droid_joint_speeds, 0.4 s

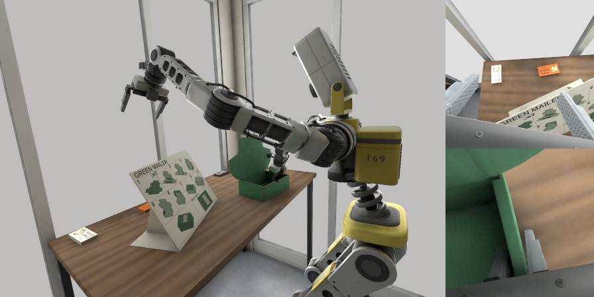R joints 98 55 -123 121 -121 68 86, 414 -253 20, 30 -15 -94, -18 -98 10, 16. L joints 122 45 -85 52 -99 86 -11, 609 421 460, 66 8 -75, -19 -95 -26, 110. Torso joints 372. Base. Camera -95 848 438, 62 -77 -17, -79 -61 -7

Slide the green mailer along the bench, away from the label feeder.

[0.01, 0.12, 0.02, 0.02, 0.02, -0.15, -0.12, 0.89, 0.00, 0.00, 0.00, 0.01, 0.00, 0.00, 0.01, 0.00, 0.000, 0.000, 0.000, 0.000]
